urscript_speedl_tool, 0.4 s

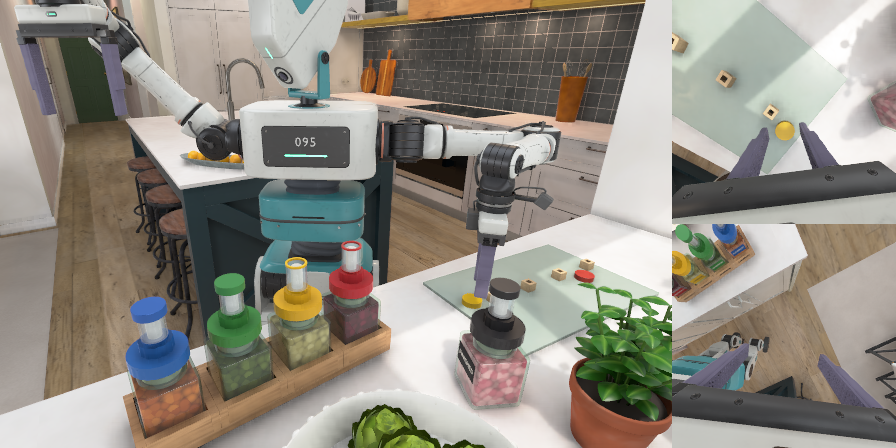R -463 91 763, 0 100 0, -100 0 8, 128. L 300 440 722, 0 100 0, -30 0 -95, 57. Base. Camera 500, 0 39 92, 100 0 0

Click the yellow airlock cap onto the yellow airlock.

speedl(in_tool([0.000, 0.000, 0.000, 0.00, 0.00, 0.00]), a=5) # right
rq_move(0) # right
speedl(in_tool([-0.027, 0.000, 0.072, 0.00, 0.00, 0.00]), a=5) # left
rq_move(142) # left
set_base([0.000, 0.000, 0.000])
